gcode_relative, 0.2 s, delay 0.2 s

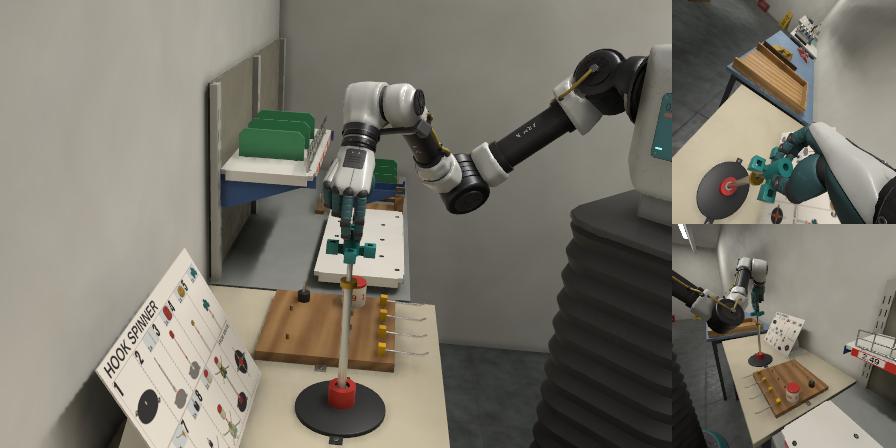R 495 -314 337, 2 -2 -100, 77 64 0, 18, tips 15 29 124, 24 61 125, 6 64 125, -10 43 56, -22 42 51. Base. Camera 1223 509 764, -60 -72 -35, -78 62 6

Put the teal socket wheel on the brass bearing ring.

G91 G1 X-0.3 Y-0.4 Z-4.8 A0.0 B0.0 C0.0 S3.2
